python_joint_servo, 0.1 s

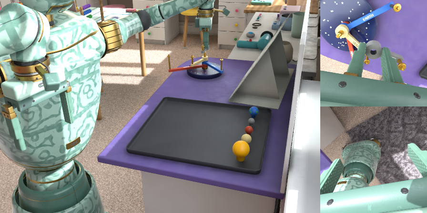R joints 141 59 -97 114 -108 128 -168, 450 -238 295, 0 0 -100, 0 -100 0, 110. L joints 119 113 -81 86 137 -142 53, 259 726 164, 2 -1 -100, 45 -89 2, 27. Torso joints 208. Base. Camera 1030 -596 671, -55 69 -47, 80 60 -5
right.servo_j([2.462, 1.023, -1.693, 1.991, -1.887, 2.240, -2.934])
right.gripper.move(0.110)
left.servo_j([2.080, 1.970, -1.414, 1.500, 2.399, -2.474, 0.927])
left.gripper.move(0.027)
torso.move(0.208)
base.move(0.000, 0.000, 0.000)

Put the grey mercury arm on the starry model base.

right.servo_j([2.461, 1.023, -1.693, 1.992, -1.887, 2.239, -2.933])
left.servo_j([2.108, 1.919, -1.401, 1.272, 2.302, -2.477, 0.879])
left.gripper.move(0.017)
